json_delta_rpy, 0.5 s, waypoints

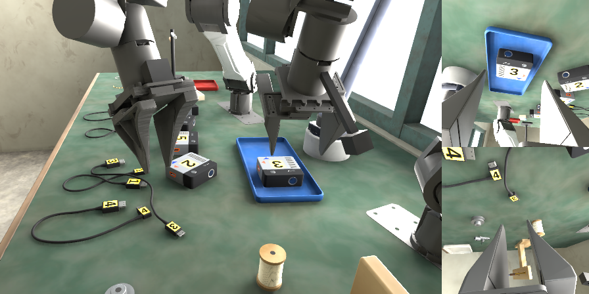R 397 90 91, -13 52 -84, -97 -26 0, 30. L 189 133 99, -14 -40 -91, 94 -33 0, 75. Camera 479 485 305, -38 -82 -43, -91 40 3

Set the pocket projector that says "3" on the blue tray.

{"done": true}
